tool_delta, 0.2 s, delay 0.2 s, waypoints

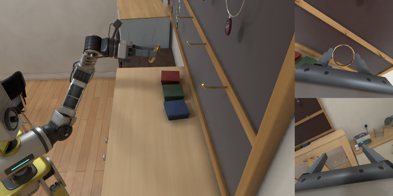R -540 676 240, 99 12 -7, -9 17 -98, 110. L 12 423 813, 99 15 3, 8 -30 -95, 67. Camera 724, -1 61 79, 100 1 0

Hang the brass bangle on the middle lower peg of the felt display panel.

R500500500 L533495512510521485496
